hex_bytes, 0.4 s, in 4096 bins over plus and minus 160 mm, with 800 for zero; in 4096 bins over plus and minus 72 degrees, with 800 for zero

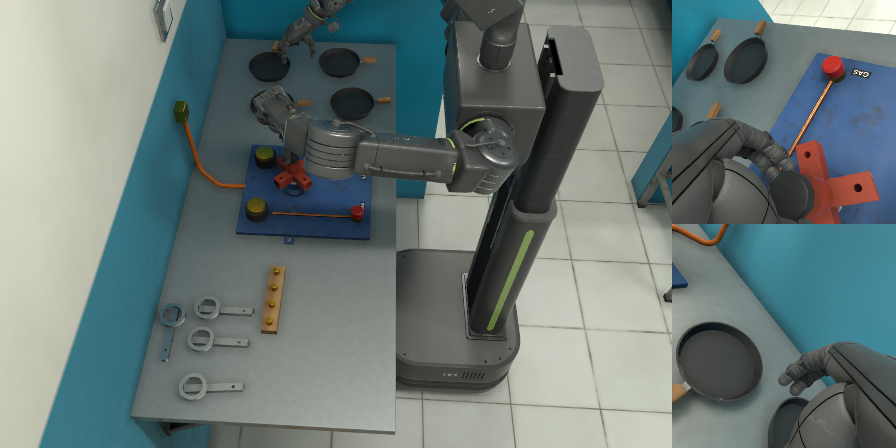R -107 1162 1442, 0 100 0, -98 0 -21, 68, tips 13 -1 105, 20 80 105, 5 80 105, -8 34 55, -18 33 50. L -106 1152 1057, -12 96 -26, -39 -29 -88, 37, tips 13 -15 104, 21 -65 105, 6 -65 106, -9 -36 48, -18 -35 43. Base. Camera 1279, 0 81 59, 100 0 0

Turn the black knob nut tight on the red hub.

7FC7FD8018008008002908008008008008008008008008008008008008008008007F68048008009762FA8838008008007F37FB80080080080080180F835809819830800800800
